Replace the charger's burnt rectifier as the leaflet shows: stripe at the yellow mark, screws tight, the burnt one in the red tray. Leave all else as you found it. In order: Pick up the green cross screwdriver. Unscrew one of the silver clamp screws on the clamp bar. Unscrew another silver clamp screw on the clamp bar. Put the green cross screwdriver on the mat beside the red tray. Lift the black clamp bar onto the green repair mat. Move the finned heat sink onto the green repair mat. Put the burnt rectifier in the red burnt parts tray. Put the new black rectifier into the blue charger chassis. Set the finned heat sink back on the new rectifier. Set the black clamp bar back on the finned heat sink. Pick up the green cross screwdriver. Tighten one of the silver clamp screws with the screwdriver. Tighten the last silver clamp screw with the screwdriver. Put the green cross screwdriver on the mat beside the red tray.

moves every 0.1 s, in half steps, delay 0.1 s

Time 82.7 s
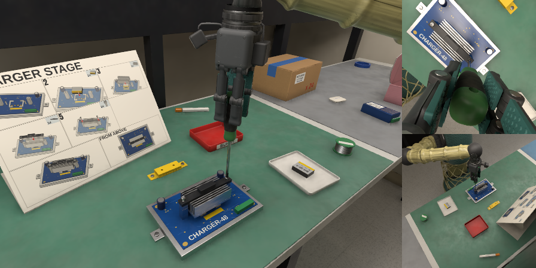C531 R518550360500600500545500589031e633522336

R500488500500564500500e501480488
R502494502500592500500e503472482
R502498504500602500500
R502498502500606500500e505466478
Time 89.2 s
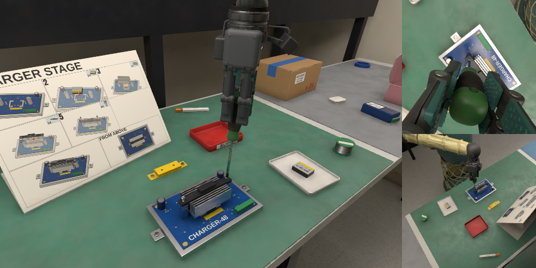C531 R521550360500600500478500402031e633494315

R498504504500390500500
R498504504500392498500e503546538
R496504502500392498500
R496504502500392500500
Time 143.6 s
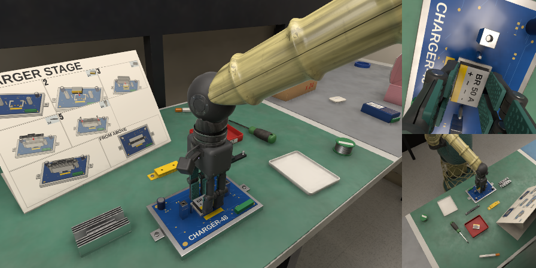C531 R508599351500600500442500581057e591477293

hold
hold
hold
R500496500
R500494500
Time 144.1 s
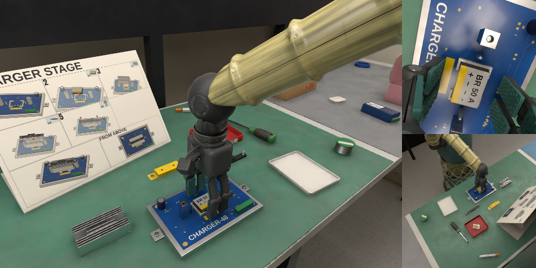C531 R508599351500600500442500581066e591477293

R500482500
R498466498
R492456497500490500500
R486456495500476498500
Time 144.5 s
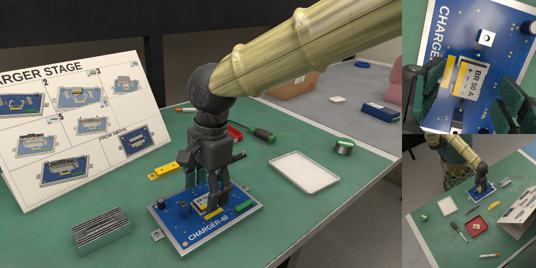C531 R507592351500600500440500580066e593475291

R474466492500456500500e517508517
R463484488500434500500e518522537
R453496485500420500500e509530547
R449502483500412500500e503536550
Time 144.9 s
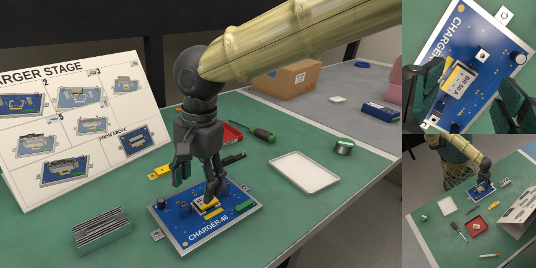C531 R500588349500600500410500544066e595479297

R447502482500410500500e499538552
R449502483502410500500e495540550
R449504483500412502500e491542547
R447504482500410502500e487544545
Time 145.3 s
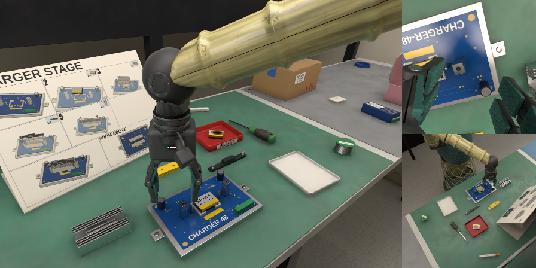C531 R488588345500600500403500478066e594488308

R447504482500410500500e483546543
R447504482500410500500e479546541
R449504483500410500500e475544538
R449502483502412502500e474544534
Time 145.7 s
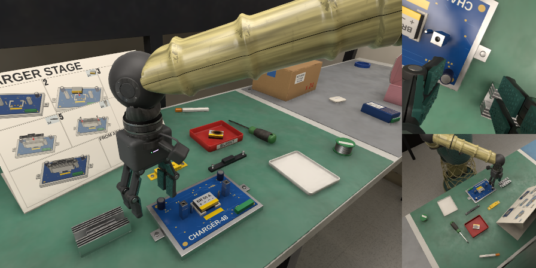C531 R478589342500600500433500426066e591495315

R447504482500410502500e472546532
R449504483500410500500e466548528
R449504483500410500500e464546526
R449504481500410500500e462544522
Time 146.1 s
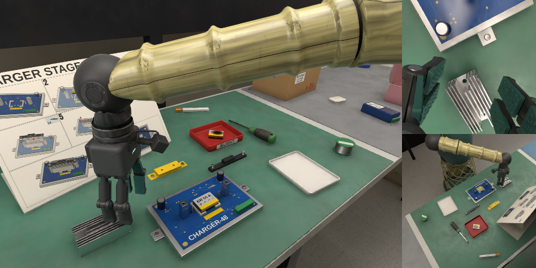C531 R465590337501600500504500400066e582508323

R451502483502418502500e465540518
R459504485502430502500e469536514
R471502490500450500500
R484500495500472500500
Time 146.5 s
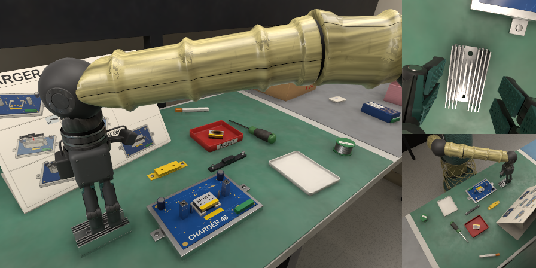C531 R457590335501600500553500415066e575515326

R494500498500488502500
R500500498
R500500500500500500500
hold
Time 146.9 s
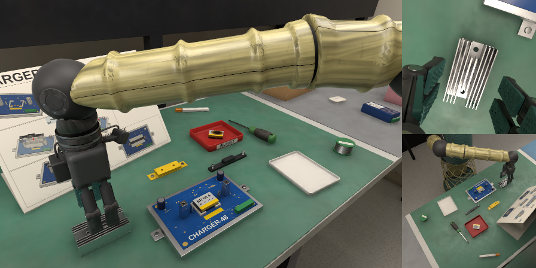C531 R456590334500600500558500419066e575516326

hold
R500502498
R500506500
R498516500
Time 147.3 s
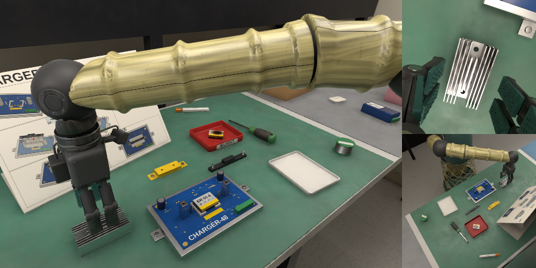C531 R456591334500600500558500419066e575516326

R498526500
R500536500500498500500
R500540500e497520512
R500536500
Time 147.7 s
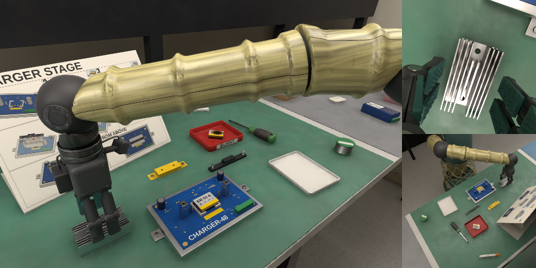C531 R456597334500600500559500419066e574518327

R500530500
R500518498
R500510498
hold
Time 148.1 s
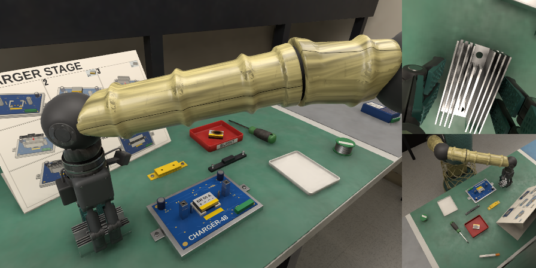C531 R456603334500600500559500419066e573521328

hold
hold
R498500500500500500460
R498500500500500500460
R500500500500500500460
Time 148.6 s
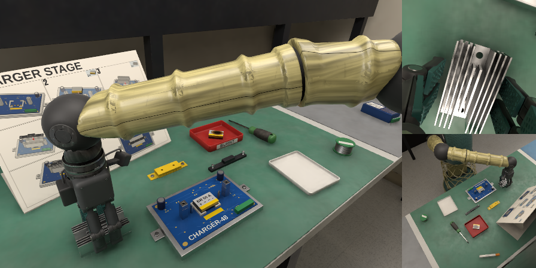C531 R455603334500600500559500419065e573521328

R500500500500500500460
R500500500500500500490
R500498500500500500490
R500498500500500500490
R500494500
R500482498
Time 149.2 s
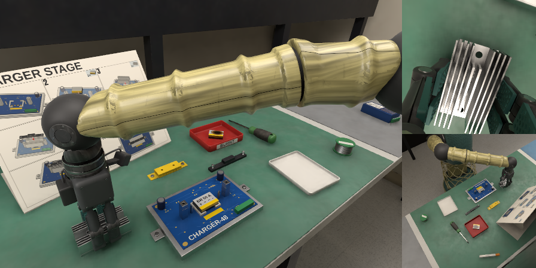C531 R455603334500600500559500419054e573521328

R500464498
R502448500e509482493
R506436500e511480491
R522438507e524476494
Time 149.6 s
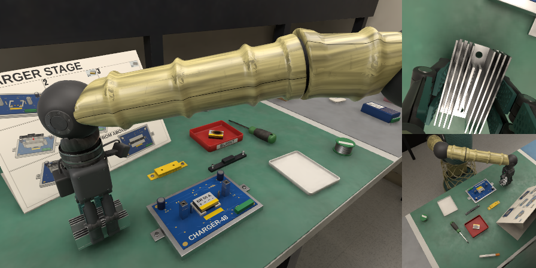C531 R456596334500600500559500419054e574518327

R545450515e546478501
R571470523e571482511
R596488530e593486518
R610496535e607492519
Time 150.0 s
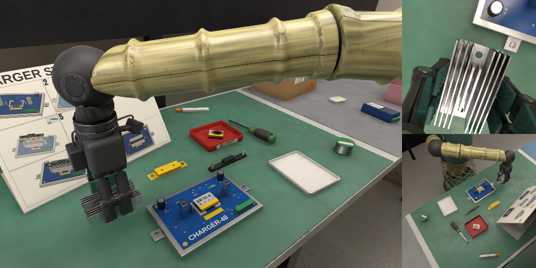C531 R468586338500600500559500419054e590513329

R616498538e611496517
R616500538500502498500e611500513
R614500536e608504509
R600504531
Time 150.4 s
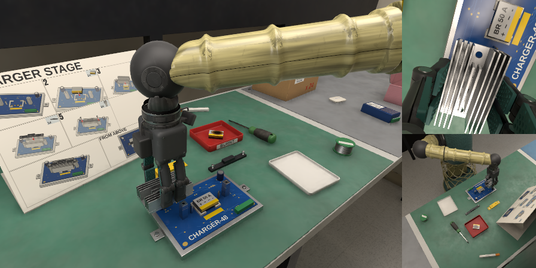C531 R490586345499600500558501419054e608512331

R579506525
R549506517
R522504507
R506502502
